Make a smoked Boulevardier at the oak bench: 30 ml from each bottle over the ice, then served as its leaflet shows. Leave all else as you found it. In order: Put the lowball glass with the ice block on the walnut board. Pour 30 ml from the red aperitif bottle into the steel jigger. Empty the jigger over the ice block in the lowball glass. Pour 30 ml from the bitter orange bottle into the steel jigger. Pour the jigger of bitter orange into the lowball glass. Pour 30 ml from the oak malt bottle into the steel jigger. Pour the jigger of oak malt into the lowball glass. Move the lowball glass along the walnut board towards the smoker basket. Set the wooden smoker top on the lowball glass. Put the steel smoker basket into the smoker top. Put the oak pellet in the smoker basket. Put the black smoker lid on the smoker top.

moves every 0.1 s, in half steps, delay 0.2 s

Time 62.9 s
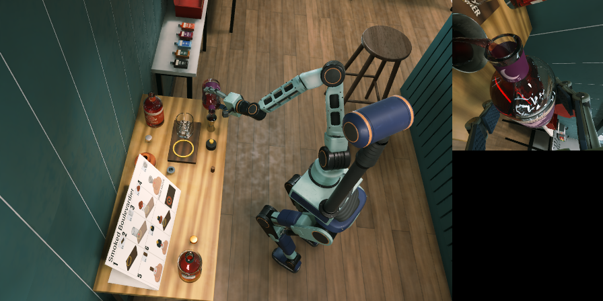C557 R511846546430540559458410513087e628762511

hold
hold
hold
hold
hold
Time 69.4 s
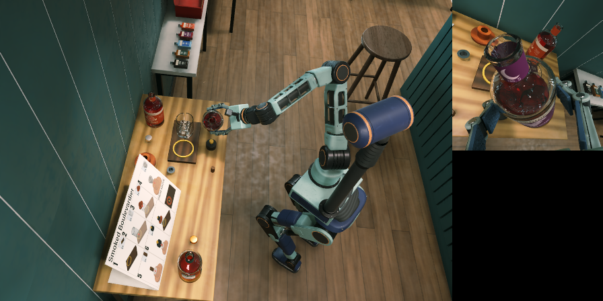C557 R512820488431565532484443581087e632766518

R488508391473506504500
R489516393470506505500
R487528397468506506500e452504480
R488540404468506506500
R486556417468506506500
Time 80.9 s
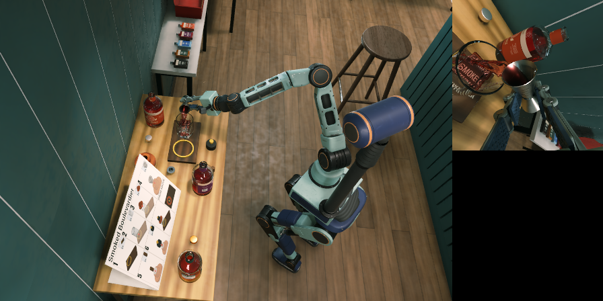C557 R482836527425553540452415522026e616769515

R479480485557460468500
R486486488540472478500
R493492492522484489500
R497496496508494497500
hold
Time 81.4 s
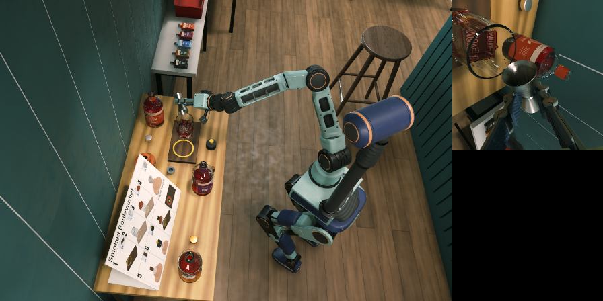C557 R476831523425553540434437460026e611765507

hold
hold
hold
hold
hold
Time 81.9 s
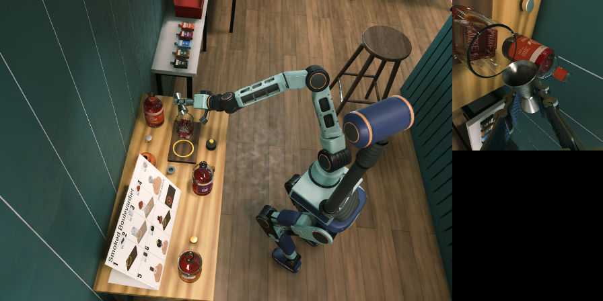C557 R476830523425552540434438458026e611765506

hold
hold
R502502501497502501500
R506506505485510508500
R512510513469522518500
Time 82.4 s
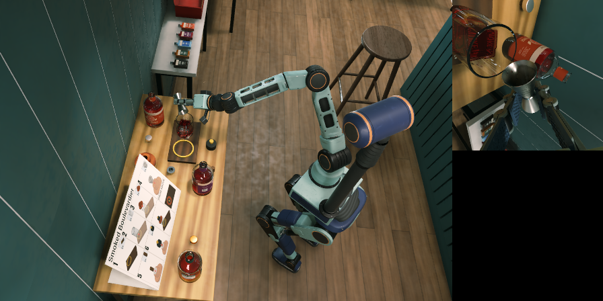C557 R476830523425552540434437459026e611765506

R519516516448536527500e515514528
R524522514434546534500e518518536
R527522514429552538500e519520537
R524516506429550538500e519520534
R521504495428552540500e518520531
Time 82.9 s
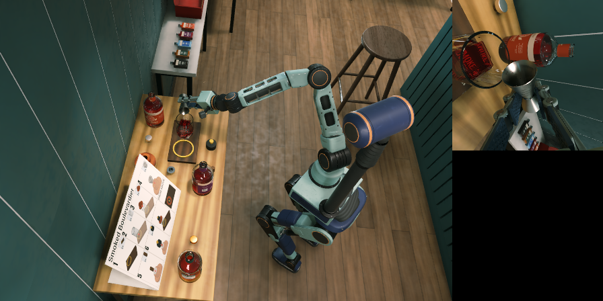C557 R480834526425553540443418503026e614767512

R520494488432548537500e516516526
R522496489453532526500
R526500493475518514500
R534506490479514510500
R542508488477516511500
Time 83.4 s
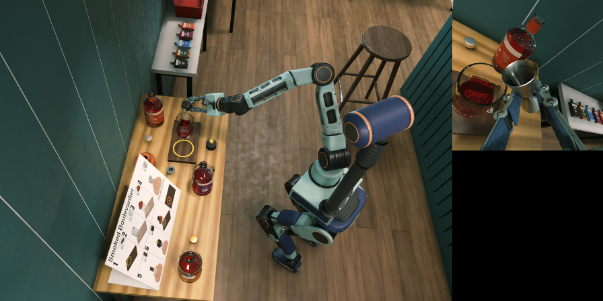C557 R487835525425552540488429570026e619771519

R547510490476518512500
R548514489475520514500e532508516
R544518489473520513500
R539522490473518513500
R536526491473518513500
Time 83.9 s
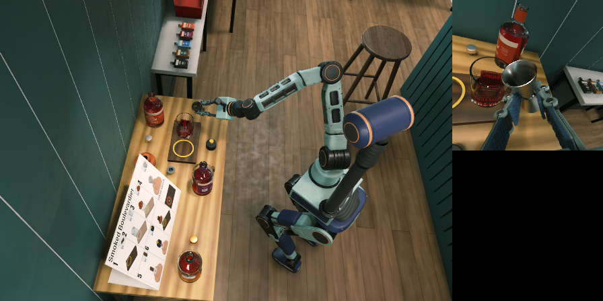C557 R499838521425552540508447584026e628771522

R533530492472520515500
R530534493472520515500
R528536494473520513500
R522540493473520513500e498544535
R516542495475518514500
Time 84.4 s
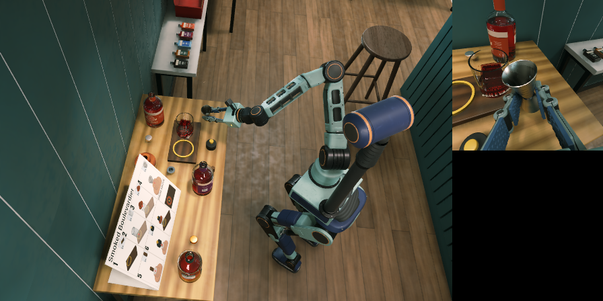C557 R509846519425552540530473591026e633777529

R513542496476516512500
R511538496479514510500
R505532498487510507500
R502528501494506504500
R502524501
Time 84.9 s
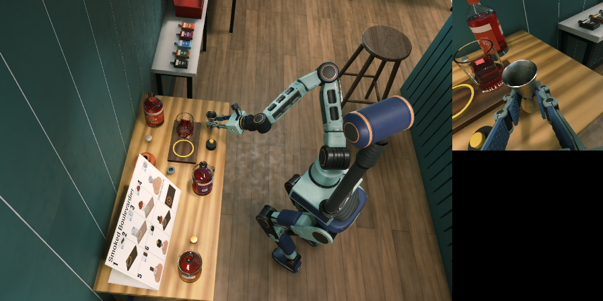C557 R513857518425553540546498589026e632789537

R502522501
R501512498
hold
hold
hold
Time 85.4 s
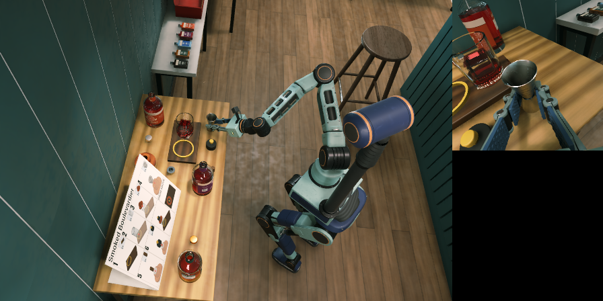C557 R513862518425552541548500588026e630794539

R500502500500500500540
R500502500500500500540
R500502500500500500540
R500500500500500500536
hold
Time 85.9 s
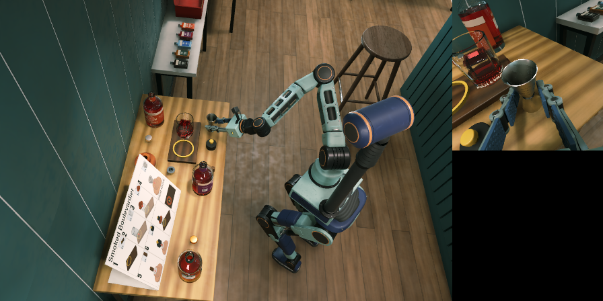C557 R513862518425553541547500588043e630794539

hold
hold
hold
hold
hold
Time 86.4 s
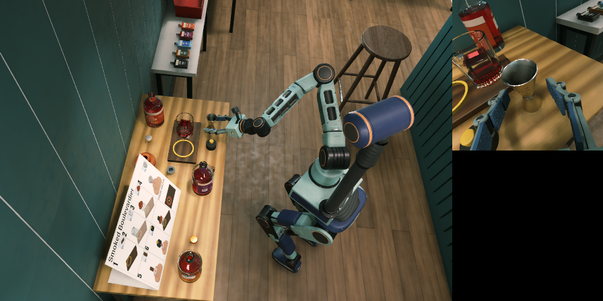C557 R513862518425553540547500588072e630794539

R509482496
R519462489
R528446485e537464485
R525438486e541460481
R510424489499500497500e533454474
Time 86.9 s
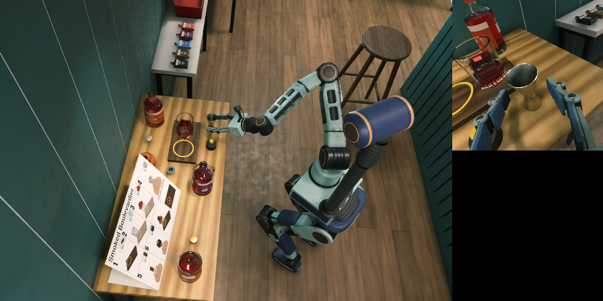C557 R516857516425552541547500588072e633791538

R488418494498500495540e516456472
R450428501496500494540
R417444505496500494540
R398458507496500494539
R395468507496500494500
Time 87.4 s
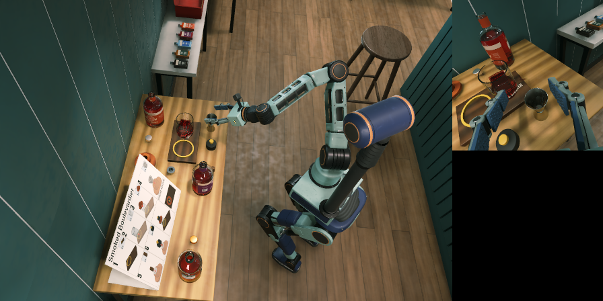C557 R514838515427556540547500588079e637780531

R392478510496500494500e408518487
R389484511496500496500e404530485
R391490512497500496500e405532479
R392490510497500496500e404536472
R394492509497500496500e405538465
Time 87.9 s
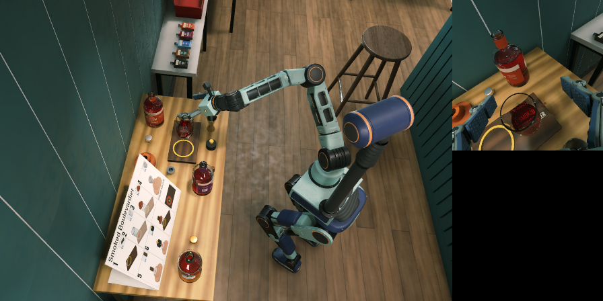C557 R482830518432563537548500588118e613782526

R403494509499500497500e413538460
R427494508501500498500
R450496506501500498500
R475500505
hold
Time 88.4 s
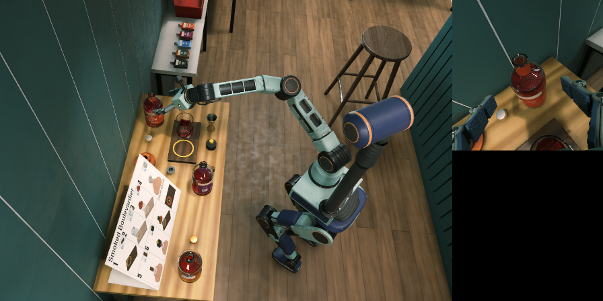C557 R457827520435567535547500588118e589791516

hold
hold
R494514504
R488530510
R481544515
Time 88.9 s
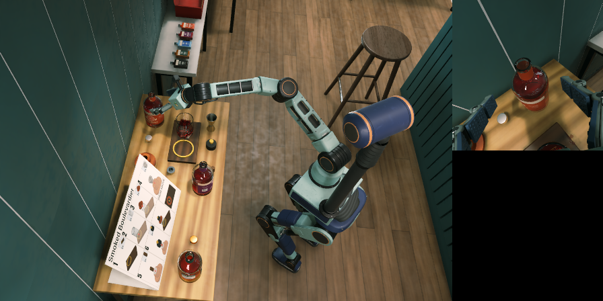C557 R455828521435567536547500588118e586792514

R478548516
R478548513
R479546514
R478544513
R478544511
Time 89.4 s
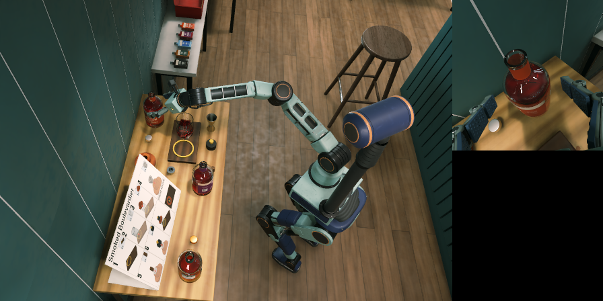C557 R450840524435567536548500588118e582798514

R481536511
R485528508
R491516504
hold
hold
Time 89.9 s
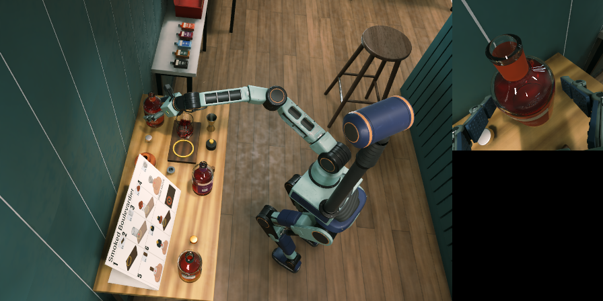C557 R445850527435567536547499588118e577805513

hold
R499500502500500500460
R500500500500500500460
R500500500500500500460
R500500500500500500460
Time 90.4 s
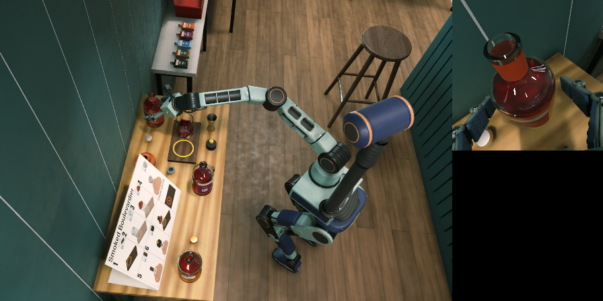C557 R445850527435567536547499588113e577806512

R500500500500500500460
R500500500500500500490
R500500500500500500490
R500500500500500500490
hold
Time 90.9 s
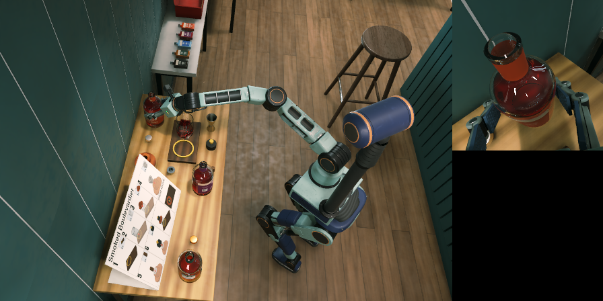C557 R444850527435567536547500588086e577806512

hold
hold
hold
R500494500
R500488500
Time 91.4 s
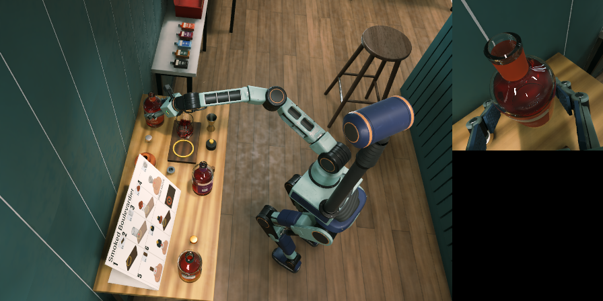C557 R444850527435567536547500588085e577806512

R506472501503498499500
R514456503508496497500
R530442506515492497500
R547440508522490496500e540460523
R566446516526488493500e555454533
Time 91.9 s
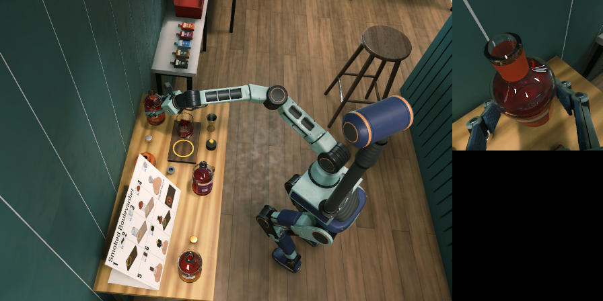C557 R446845528435567537545495589085e578803512

R580452518530486490500e569446533
R589462523532484489500e577442530
R594470523532484489500
R597474525530484489500
R597478525531486487500
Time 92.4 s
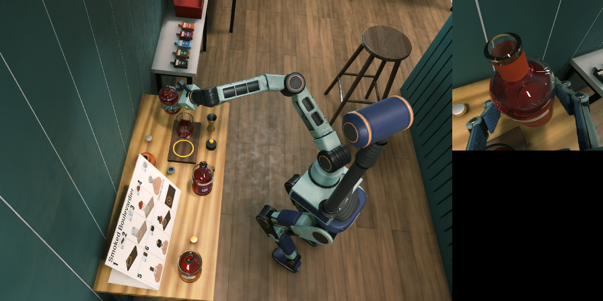C557 R466834533435561546532467589085e594790520

R598484523533486488500
R595490521533484488500e586458503
R591498524531486487500
R583506522530486489500
R576516518532486489500
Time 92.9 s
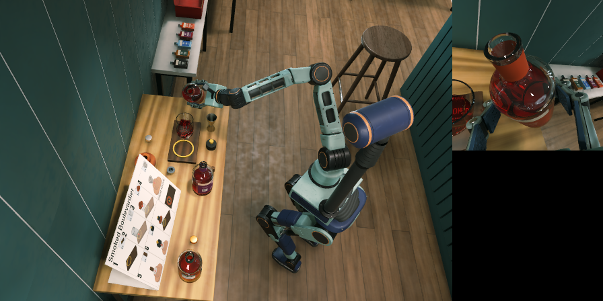C557 R492831539434553553514439578085e619776523

R568526517532486489500
R555536515529488488500e533498506
R544540511525488490500e519508512
R529536508520490492500e510510512
R521528504514494494500e499512511
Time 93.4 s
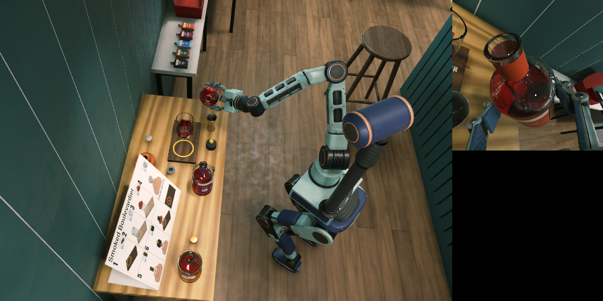C557 R509838543432545558499420560085e634771523

R511518501511496496500e495508506
R507508499e496504503
R504500500e498502499
R503496499503500499500e499500497
Re497498496
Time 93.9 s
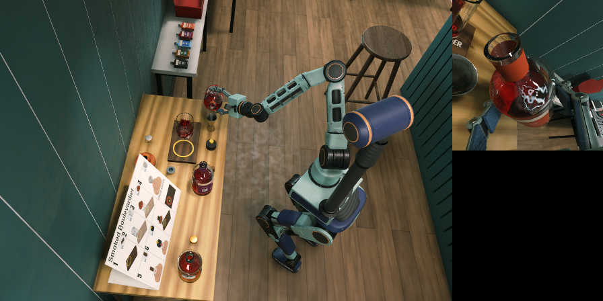C557 R514847544430541559492414550085e635774526

hold
hold
hold
hold
hold
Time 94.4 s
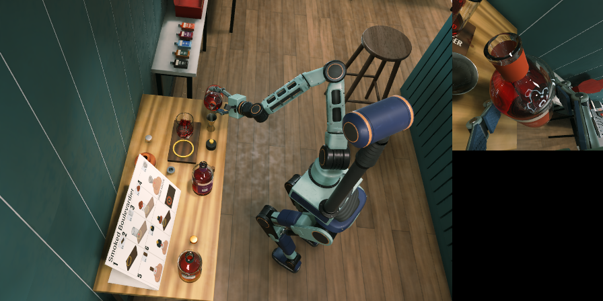C557 R514847544431541559491414550085e635774526

hold
R502498501505498498500
R502502501509496496500
R502506501513494491500
R499506502514492489500
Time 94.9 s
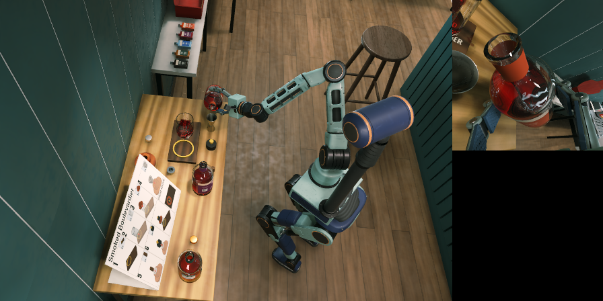C557 R514847545430541559489413548085e635774526

R499508502515490488500
R501506503517492488500
R499496502516492490500
R498488499513494491500
R500484500511496492500
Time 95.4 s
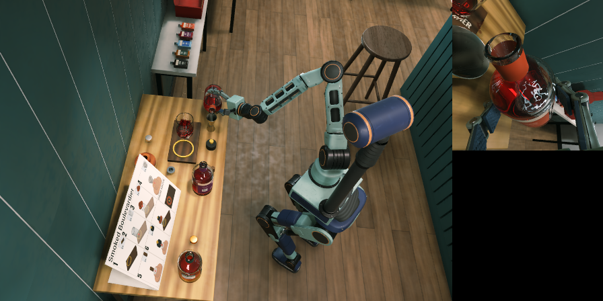C557 R513851545430541559477409535085e632773525

R500486500510496494500
R501488503509496496500
R500490500506496496500
hold
hold
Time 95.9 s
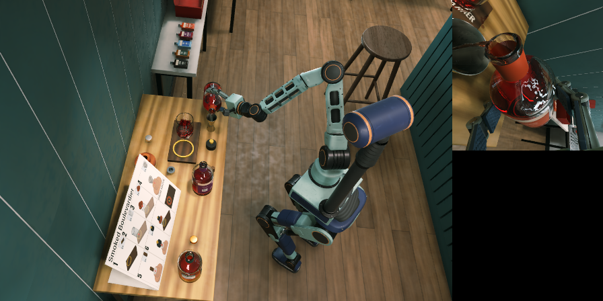C557 R513849546430541559469409526085e631770521

hold
R504494497504500502500
hold
hold
hold
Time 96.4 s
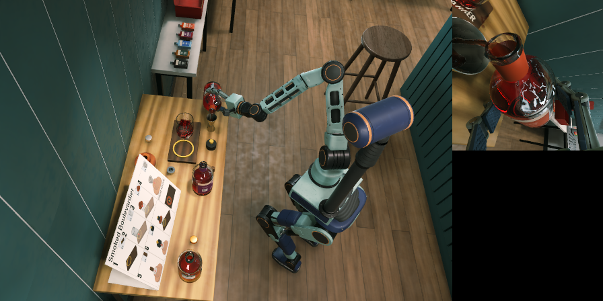C557 R513849546430541559468409525085e631770521

hold
hold
R501494498
hold
R500492500503500499500
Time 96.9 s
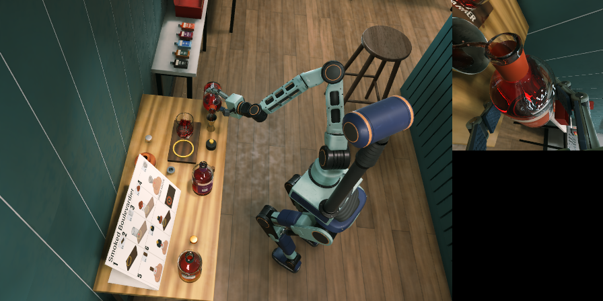C557 R513849546430540559468409525085e631770521

R502492501505500498500
hold
hold
hold
hold
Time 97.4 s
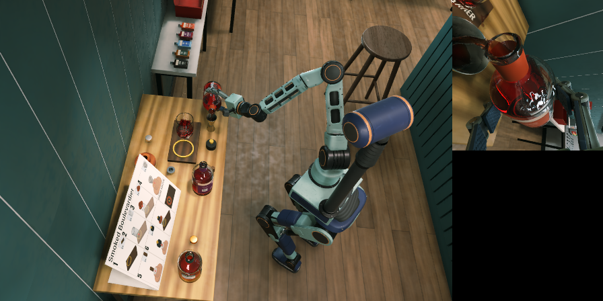C557 R513848546430540560467408524085e631769521

hold
R502492496
hold
hold
hold
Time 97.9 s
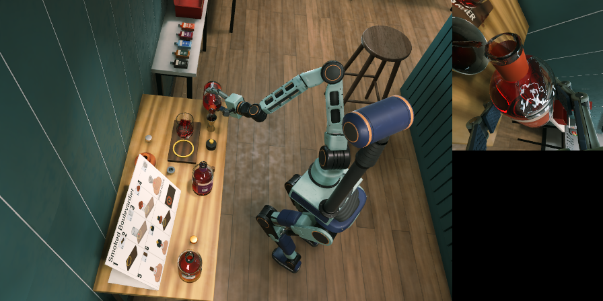C557 R513848546430540560467409524085e631769520

hold
hold
hold
hold
hold
